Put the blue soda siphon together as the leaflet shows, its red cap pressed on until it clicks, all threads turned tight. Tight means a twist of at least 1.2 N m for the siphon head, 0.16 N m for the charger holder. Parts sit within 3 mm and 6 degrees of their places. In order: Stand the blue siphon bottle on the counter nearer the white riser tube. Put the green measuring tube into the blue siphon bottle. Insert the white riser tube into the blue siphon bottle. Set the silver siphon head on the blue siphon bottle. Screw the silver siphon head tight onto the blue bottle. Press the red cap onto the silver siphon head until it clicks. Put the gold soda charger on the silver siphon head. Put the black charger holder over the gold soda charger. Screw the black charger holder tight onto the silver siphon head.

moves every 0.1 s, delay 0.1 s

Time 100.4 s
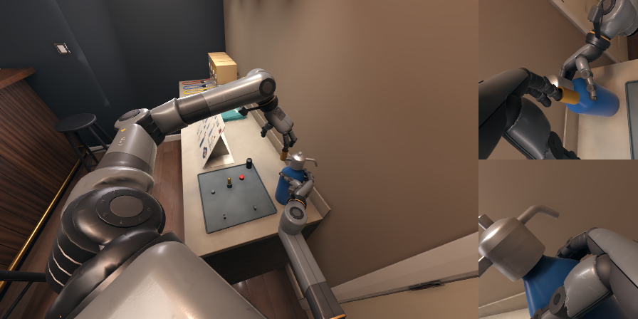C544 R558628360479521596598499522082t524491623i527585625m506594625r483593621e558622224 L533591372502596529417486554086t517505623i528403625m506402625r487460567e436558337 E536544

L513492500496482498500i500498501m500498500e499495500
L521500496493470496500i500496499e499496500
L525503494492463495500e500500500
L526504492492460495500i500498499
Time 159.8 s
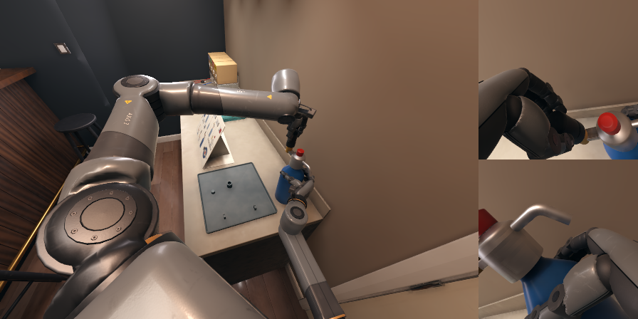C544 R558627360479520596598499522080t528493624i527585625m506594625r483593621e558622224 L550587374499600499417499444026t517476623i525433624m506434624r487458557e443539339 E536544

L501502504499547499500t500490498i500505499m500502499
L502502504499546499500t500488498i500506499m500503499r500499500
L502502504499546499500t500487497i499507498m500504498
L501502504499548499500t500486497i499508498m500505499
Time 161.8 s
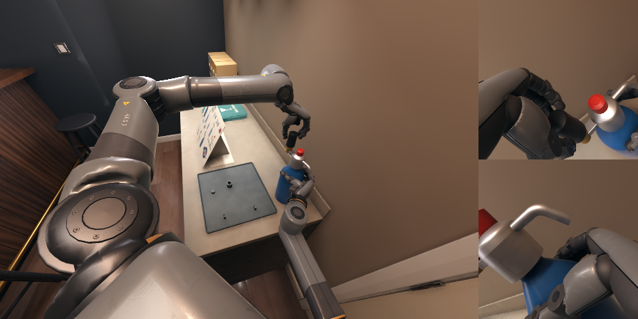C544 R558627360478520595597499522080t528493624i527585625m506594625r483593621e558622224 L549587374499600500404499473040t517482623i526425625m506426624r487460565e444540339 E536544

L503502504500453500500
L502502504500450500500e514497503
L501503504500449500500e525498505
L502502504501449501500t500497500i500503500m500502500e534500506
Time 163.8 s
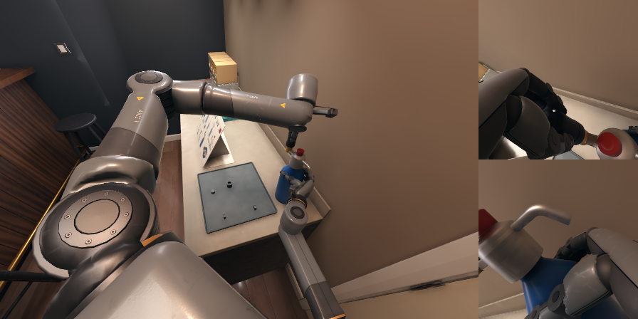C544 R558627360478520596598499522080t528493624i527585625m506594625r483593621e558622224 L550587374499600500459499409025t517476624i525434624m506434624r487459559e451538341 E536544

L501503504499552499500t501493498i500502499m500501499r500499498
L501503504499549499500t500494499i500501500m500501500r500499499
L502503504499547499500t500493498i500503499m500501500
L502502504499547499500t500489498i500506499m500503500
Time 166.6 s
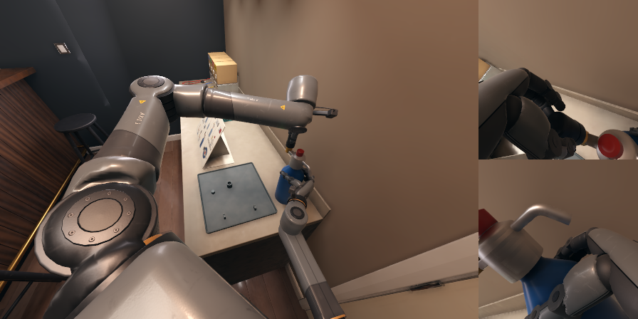C544 R558628360478520595597499522080t528493624i527585625m506594625r483593621e558622224 L550588374500600500479500402039t517481623i526426624m506426625r487460566e451540341 E536544

L501502504500464501500t499495500i500504500m500505500e532502501
L501502504500475501500t500501500i500504500m500504500e524500499
L501502503500486501500t500496499i500501500m500502499
Lt502487497i500504499m500504498r500500498
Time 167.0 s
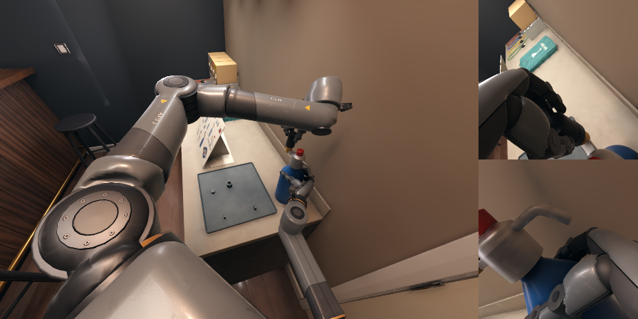C544 R558626360478520595597499522080t528493624i527585625m506594625r483593621e558622224 L549587375500600501528501404031t516479624i525431624m506433625r487460566e465540342 E536544

Lt502479495i499507498m500507497r500500497
Lt502478494i499508498m500508497
L501502505499501500500t502477494i499508498m500510497r500500497
L501502505499508500500i499508498r500500497
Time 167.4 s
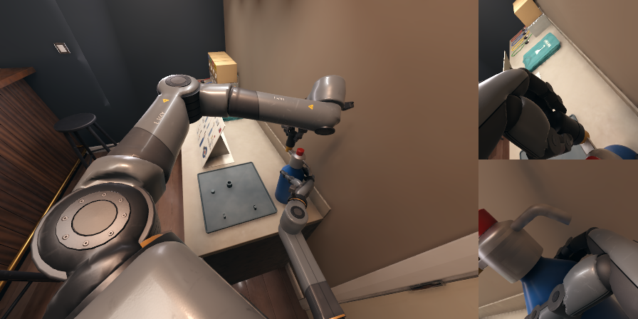C544 R558627360478520595597499522080t528493624i527585625m506594625r483593621e558622224 L550587374500600501528501404025t516475623i525434624m506434623r487460564e466540342 E536544

L501502505499517500500t503478494
L501502505499530500500t503480494i499507498m500509497r500500497
L501502505499540500500t502483496i500505499m500507498
L501503504499546500500t501485496i500504499m500506498r500499497e464498497
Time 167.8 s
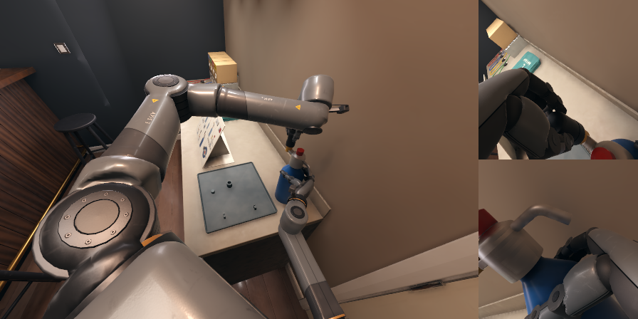C544 R558627360478520596598499522080t528493624i527585625m506594625r483593621e558622224 L550587374500600500495500400024t517475623i525434624m506435624r487460560e459540342 E536544

L502503504499551500500t501486497i500503500m500505499e465497495
L502503504499552499500t500488498m500504499r500499498e469498494
L502503503499553499500t500489498i500502500m500503499r500499498e478500495
L502503504499550499500t500491498m500503499
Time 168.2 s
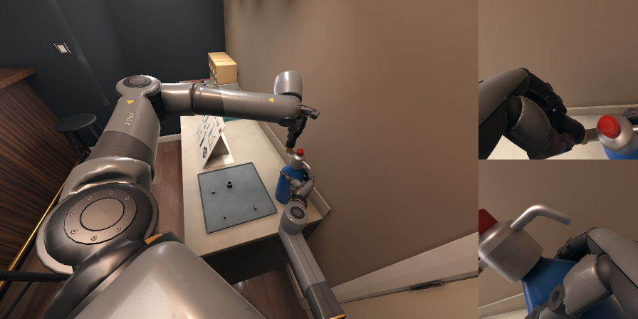C544 R558627360479520596598499522080t528493624i527585625m506594625r483593621e558622224 L550587374499600500422499438025t517476624i525434624m506434624r487458557e443540339 E536544

L502503504499547499500t499493498i500501499m500502499r500499499
L502503504499546499500t499494499r500499500
L502503503499546499500t499495499m500501500r500500501
L502502503499547499500t499491498i500503500m500503499
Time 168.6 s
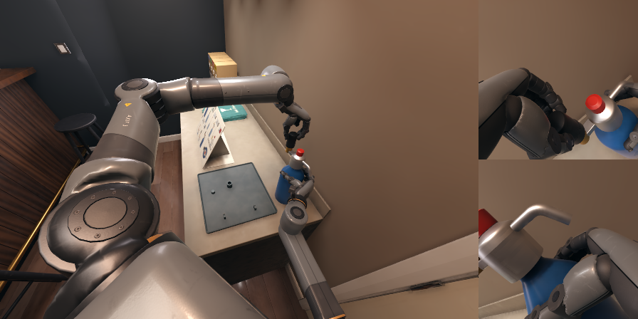C544 R558627360478520596598499522080t528493624i527585625m506594625r483593621e558622224 L550588374499600500400499494026t517476623i525433624m506434624r486457556e444541340 E536544

L502502503499550499500t500485496i500505499m500506498
L502502503499551499500
L502502503499549500500i500506499m500507498r500499499
L502502502499543500500t499492499i500504500m500504499
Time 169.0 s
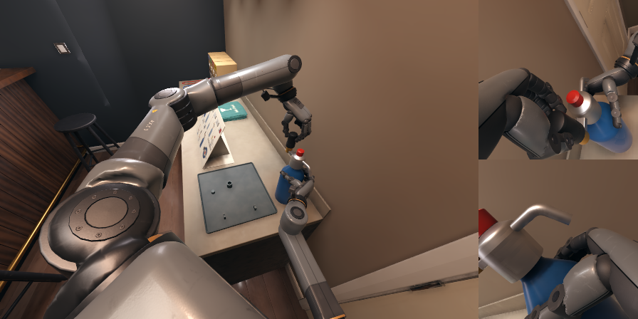C544 R558627360478520596598499522080t528493624i527585625m506594625r483593621e558622224 L549588374500600500422500562025t517475623i525433624m506434624r487458557e459547342 E536544

L502502502499533500500t500499500i500501500m500501500r500501500
L502502502499518500500t500501500i500499500m500499500r500501501
R503517500 L502502503500499500500t500501500i500498500m500498500
R503516500 L502502503500482500500t500501500i500497500m500497500e476500504
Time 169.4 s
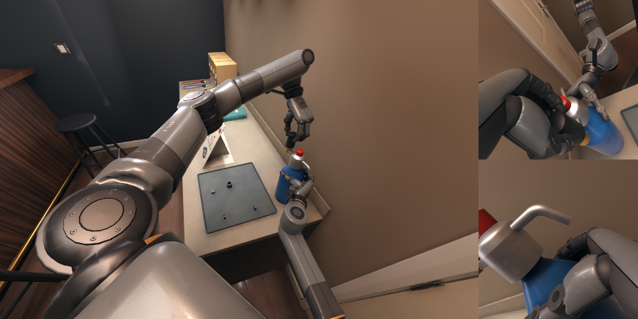C544 R558627360478520596598500522080t528493624i527585625m506594625r483593621e558622224 L549588373500600499450501587028t518477624i525432624m506433624r487458557e476548341 E536544

L501503503500468500500t500502500i500497500m500497500
L501503503500458501500t500505500i501495500m500494500r500501503
L502501503500452500500m500494500r500501505e448491499
L502501503500450500500t499503500i500496500r500501505
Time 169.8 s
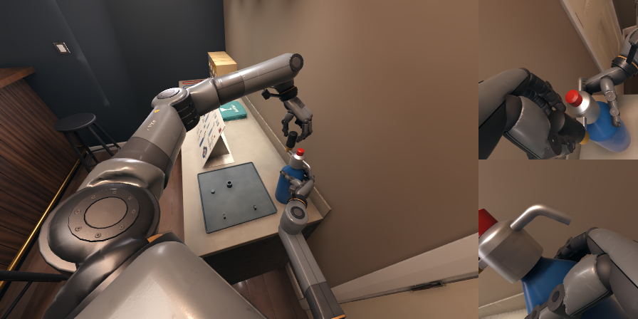C544 R558627360478520595597499522080t528493624i527585625m506594625r483593621e558622223 L550587374499600500413499550036t517480624i526428625m506428624r487459559e461547342 E536544

L502502503500451500500t499500500r500501505
L502503503500452500500r500501504
L503502503500454499500r500500503
L503502503501455499500r500500502
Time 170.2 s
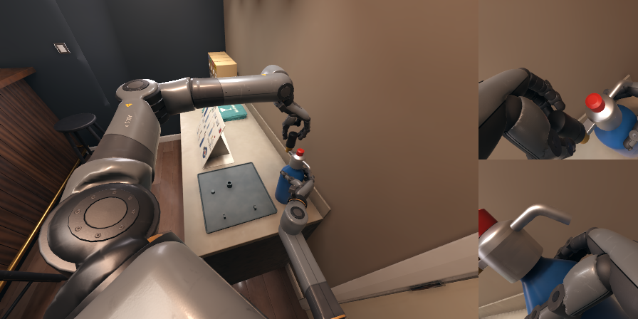C544 R558627360478520595597499522080t528493624i527585625m506594625r483593621e558622224 L550588374499600499402498478040t517482624i526425625m506425624r487460565e444541340 E536544

L502502504501453500500
L502502504500449501500
L502502504500448501500e523498505
L502501504501448501500t500498500i500501500m500501500e531497505
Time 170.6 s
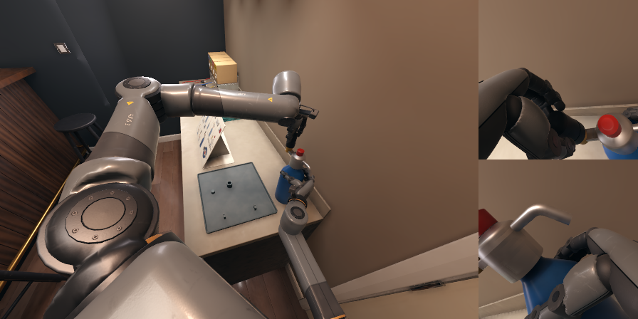C544 R558627360478520595597499522080t528493624i527585625m506594625r483593621e558622224 L550588374499600498442498418040t517481624i526425625m506425624r487460566e444540340 E536544

L502501505501451501500t500495500i500505500m500504500e538501505
L501502504500454501500t500495500e538501503
L501502504500463501500t501500500i500505500m500504500
L501502503500473502500t501501500i500504500m500504500
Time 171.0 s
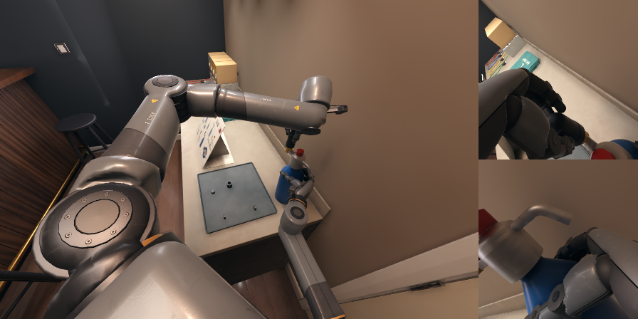C544 R558627360478520595597499522080t528493624i527585625m506594625r483593621e558622224 L550588374501600499509499400033t516479624i526429625m506429624r487460566e459540341 E536544

L501501503500485501500t501495499i500501500m500501500
Lt501486498i500504499m500503499r500500498
Lt502478495i499508498m500507498r500500497
Lt502475493i499510497m500509496
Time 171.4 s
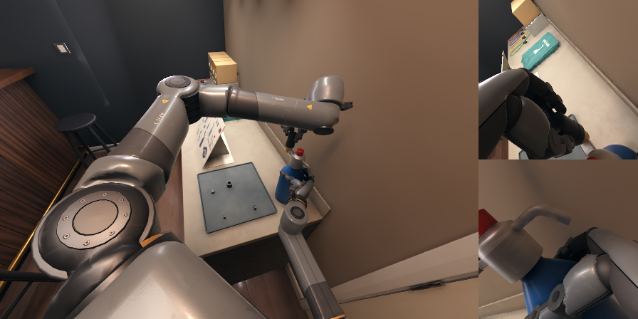C544 R558627360478520595597499522080t528493624i527585625m506594625r483593621e558622224 L550587374500600500528500404028t517477623i525433624m506432624r487460565e465540341 E536544

L500502505t502476492i499510497m500508497r500500497
L500502505499505501500t502474492i499511497m500509497r500500497
L500502506500513501500t502474491m500509497
L500502506500524500500r500500497
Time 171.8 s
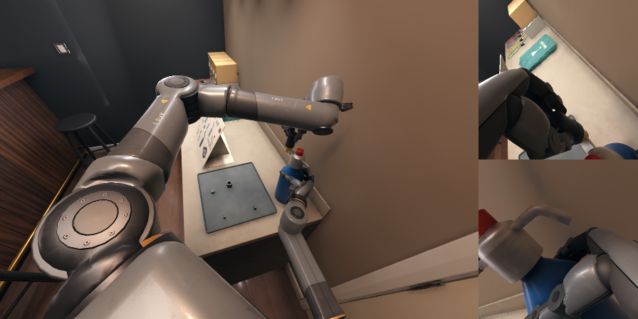C544 R557627360478520595597499522080t528493624i527585625m506594625r483593621e558622224 L550587374500600499522500402025t517475623i525434624m506433623r487460562e465540342 E536544

L500503505499534500500
L500503505499538500500e467498498
L500503505499539500500r500499498e467495496
L500502505500533500500e475497496
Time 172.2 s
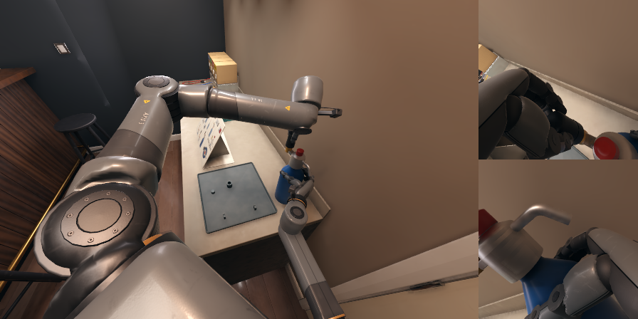C544 R558627360478520596598499522080t528493624i527585625m506594625r483593621e558622224 L550588374499600500473499404024t517475623i525434624m506433623r487460559e454540341 E536544

L500502505500526500500
L501502506499522500500r500499499
L501502506499521500500
L501503506499521500500
